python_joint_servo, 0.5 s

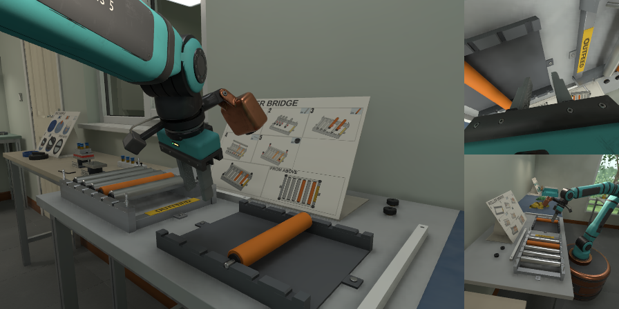R joints -8 -26 125 0 57 29, 479 60 97, 40 6 -91, 32 93 20, 38. Camera 14 -207 248, 91 39 -16, 39 -92 -1
arm.servo_j([-0.139, -0.450, 2.178, 0.007, 0.995, 0.504])
arm.gripper.move(0.038)

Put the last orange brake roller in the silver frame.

arm.servo_j([0.267, -0.533, 2.226, 0.272, 1.053, 0.030])
